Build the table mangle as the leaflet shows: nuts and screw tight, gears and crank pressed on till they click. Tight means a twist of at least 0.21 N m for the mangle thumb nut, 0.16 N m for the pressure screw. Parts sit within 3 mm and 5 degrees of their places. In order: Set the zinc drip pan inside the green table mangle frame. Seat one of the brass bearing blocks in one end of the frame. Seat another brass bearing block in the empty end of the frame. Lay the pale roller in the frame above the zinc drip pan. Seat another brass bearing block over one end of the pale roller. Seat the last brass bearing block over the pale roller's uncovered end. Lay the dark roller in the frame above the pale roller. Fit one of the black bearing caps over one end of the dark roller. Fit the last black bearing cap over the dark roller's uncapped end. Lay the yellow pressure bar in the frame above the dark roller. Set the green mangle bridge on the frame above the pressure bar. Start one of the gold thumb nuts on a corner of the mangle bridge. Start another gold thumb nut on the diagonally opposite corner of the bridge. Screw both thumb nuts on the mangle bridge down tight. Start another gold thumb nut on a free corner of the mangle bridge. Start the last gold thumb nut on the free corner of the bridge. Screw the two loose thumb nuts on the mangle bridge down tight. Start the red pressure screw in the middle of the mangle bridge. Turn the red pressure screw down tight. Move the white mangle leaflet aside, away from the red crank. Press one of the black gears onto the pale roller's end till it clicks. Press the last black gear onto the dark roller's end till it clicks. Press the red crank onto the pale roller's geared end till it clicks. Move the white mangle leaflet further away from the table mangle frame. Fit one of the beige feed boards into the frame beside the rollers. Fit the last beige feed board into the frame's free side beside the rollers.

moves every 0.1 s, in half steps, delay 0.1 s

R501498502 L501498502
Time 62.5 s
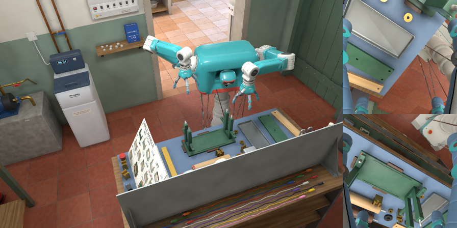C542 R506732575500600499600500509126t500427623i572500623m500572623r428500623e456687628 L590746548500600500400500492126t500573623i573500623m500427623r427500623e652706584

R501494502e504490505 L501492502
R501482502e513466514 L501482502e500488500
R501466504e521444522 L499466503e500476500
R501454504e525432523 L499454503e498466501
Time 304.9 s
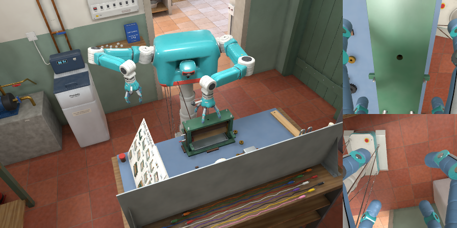C542 R425736559500600500424500565080t500450624i544500624m500543624r458500623e371685606 L536753534500600498410501544126t500573623i573500623m500427623r427500623e595703576

Rt500508500i487500500m500488500r511500500 L610488559
Rt500511500i494500500m500494500r506500500 L610488559
Rt500512500i494500500m500494500r504500500 L611490557
Ri498500499m500498499 L610492555
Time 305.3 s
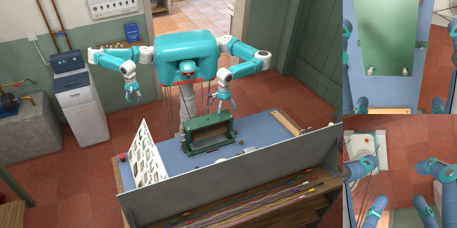C542 R425736559500600500424500565057t500460624i531500624m500531624r470500623e371685606 L560751546500600499410500544126t500573623i573500623m500427623r427500623e620702587

Rt500509497i483500495m500483495r515500495 L611496552
Rt500504500i498500500m500498500r501500500 L613498550
Rt500510497i488500496m500488496r512500496 L614502547
Rt500501501i506500502m500506502r494500502 L611504544
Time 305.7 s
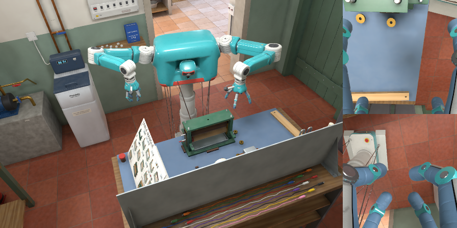C542 R425736559500600500424500565036t500472622i522500621m500522621r478500621e371685606 L584750557500600499410500544126t500573623i573500623m500427623r427500623e639701605

L605506540
L583504530
L559502522
L531500510
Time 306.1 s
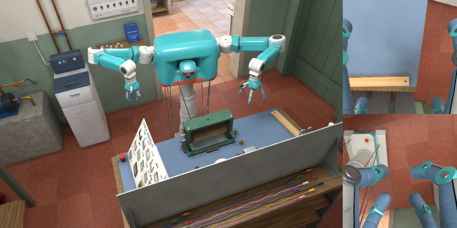C542 R425736559500600500424500565039t500473623i526500623m500526623r474500623e371685606 L606752566500600499410500544126t500573623i573500623m500427623r427500623e650698624

hold
L501498502
hold
R499498503
L498496501 B500501503
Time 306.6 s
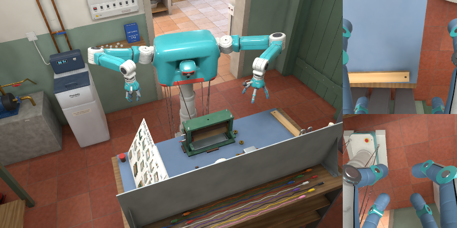C542 R425736559500600500424500565041t500473623i527500623m500527623r473500623e371685606 L610752567500600499410500544126t500573623i573500623m500427623r427500623e651698628

B500501510
B500501519
B500501526
R501496504 L502498506 B499502532
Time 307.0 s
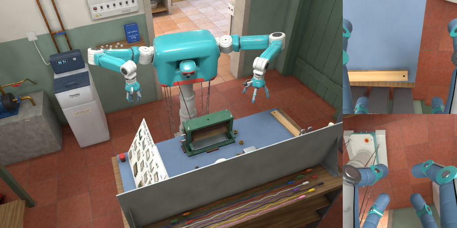C542 R427736557500600500422500563041t500473623i527500623m500527623r473500623e372685603 L611752569500600500409500542126t500573623i573500623m500427623r427500623e651698631

B499503538
B500504546
L502498499 B500505552
B499506556
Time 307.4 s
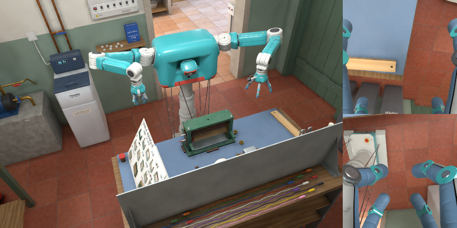C542 R437736549500600500416500554041t500473623i527500623m500527623r473500623e377685588 L619752581500600499405500532126t500573623i573500623m500427623r427500623e652698646

R502498499 B498508561
B499510566
L501498502 B499511571
B499513575
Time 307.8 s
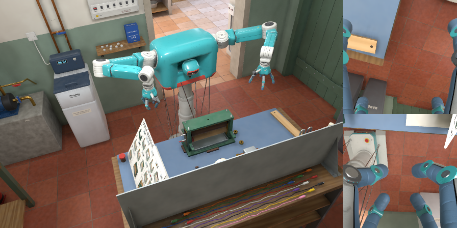C542 R455736538500600500408500539041t500473623i527500623m500527623r473500623e390685566 L628752602500600499401500515126t500573623i573500623m500427623r427500623e649697672

B499515578
R499498503 B500518580
B501520582
B502522584
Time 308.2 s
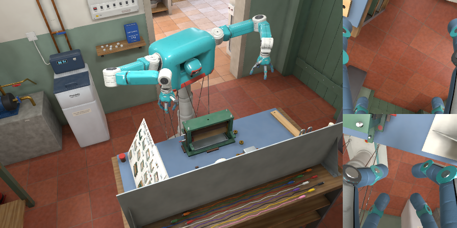C542 R480736528500600500402500517041t500473623i527500623m500527623r473500623e410685541 L635752630500600499400500493126t500573623i573500623m500427623r427500623e640697703

B502524584
R500498500 B503526582
L500498500 B504528580
B504530576
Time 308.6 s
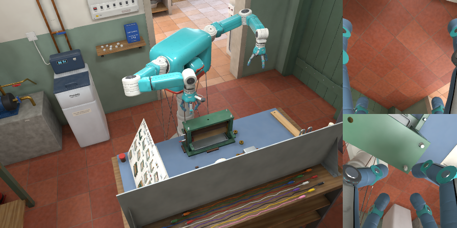C542 R512736525500600500400500491041t500473623i527500623m500527623r473500623e441685519 L635752663500600499406500467126t500573623i573500623m500427623r427500623e621697734

B504532568
B504534564
B503537563
B502539557
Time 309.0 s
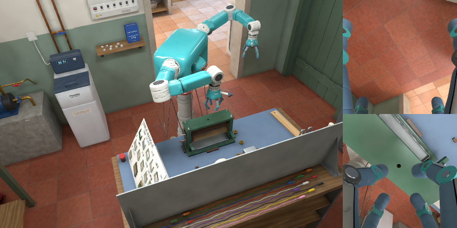C542 R544736528500600500406500466041t500473623i527500623m500527623r473500623e478685504 L629752693501600500417500444126t500573623i573500623m500427623r427500623e597697759

B502540553
B501542553
R498498501 B501544544
L502498499 B501546537
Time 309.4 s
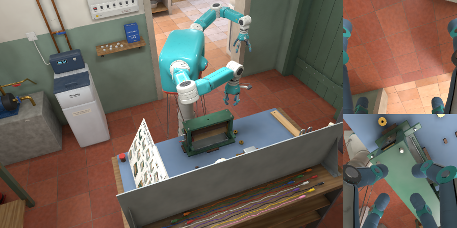C542 R569736537500600500415500448041t500473623i527500623m500527623r473500623e509686500 L618752715501600500430500428126t500573623i573500623m500427623r427500623e574697773

B500548534
L502498499 B500549523
B499551520
B498552516
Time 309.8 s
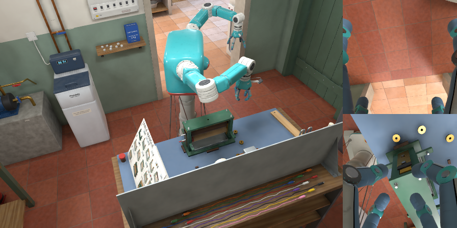C542 R586736545500600500423500437041t500473623i527500623m500527623r473500623e530685500 L610752729500600500441500420126t500573623i573500623m500427623r427500623e557698779

B498553510
B497553513
R496496501 B497554504
hold
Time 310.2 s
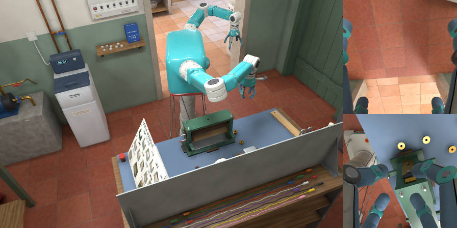C542 R591736549500600500426500433041t500473623i527500623m500527623r473500623e539685501 L606752733501600500445500416126t500573623i573500623m500427623r427500623e551697781

hold
R496498499
hold
hold
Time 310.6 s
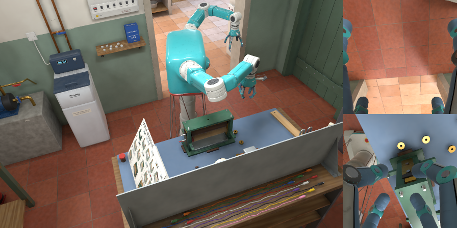C542 R591736549500600500426500433041t500473623i527500623m500527623r473500623e538685501 L607752733501600500445500417126t500573623i573500623m500427623r427500623e552697781

R502518480500494500500 B500500500
R505540460500488500500
R512562437502484499500
R521578431503478501500 L494498506500498500500
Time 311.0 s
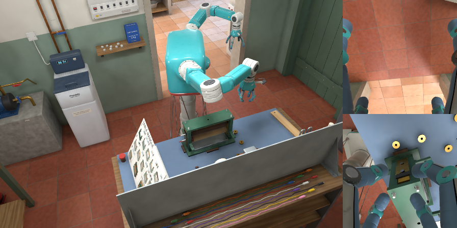C542 R591740543500600500428500431041t500473623i527500623m500527623r473500623e534686499 L609752731501600500443500418126t500573623i573500623m500427623r427500623e555698780

R515582427500474500500
R510584420499474498500 L492496503
R512588413500476500500 L503498497
R515588414502478499500 L505498496500502500500
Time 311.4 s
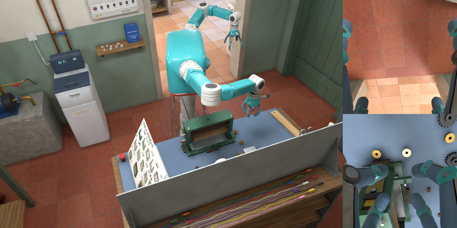C542 R595758528500600500442500418041t500473623i527500623m500527623r473500623e532691498 L606752733501600500445500416126t500573623i573500623m500427623r427500623e551697781

R514586419502476499500 L504498499
R511584418500476500500
R511584418499476498500
R512580424499478498500e526534502 L499498498
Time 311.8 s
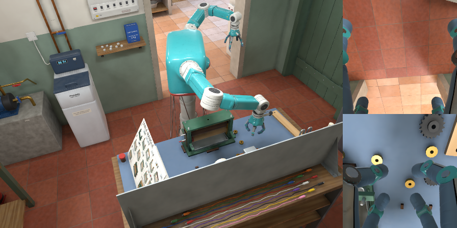C542 R598777509499600500457500410041t500473623i527500623m500527623r473500623e534697497 L607752733501600500445500417126t500573623i573500623m500427623r427500623e551697781

R511562439500482500500e522528503
R509542459501488497500e518524502
R501522478499494498500
hold
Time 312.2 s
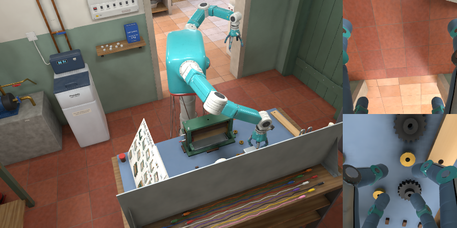C542 R601791495500600500470500405041t500473623i527500623m500527623r473500623e538703497 L607752733501600500445500417126t500573623i573500623m500427623r427500623e552697781

hold
hold
R504524499
R507550495502500499500
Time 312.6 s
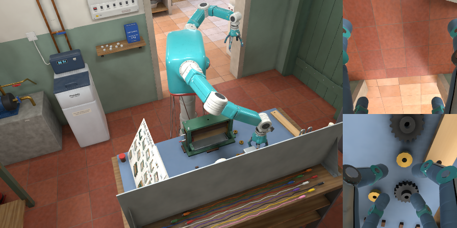C542 R601792495500600500470500404041t500473623i527500623m500527623r473500623e539704497 L607752733501600500445500417126t500573623i573500623m500427623r427500623e552697781

R507562495
R507560495
R502552499
R500542500
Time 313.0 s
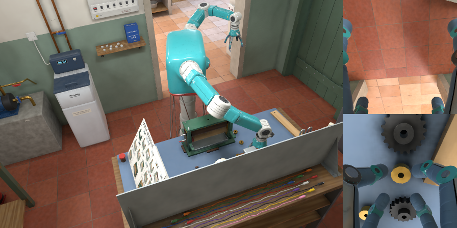C542 R602805493500600500471500404041t500473623i527500623m500527623r473500623e543711498 L607752733501600500445500417126t500573623i573500623m500427623r427500623e552697781

R498522501
R498506501
hold
Rt500504500i495500500m500496500r504500500
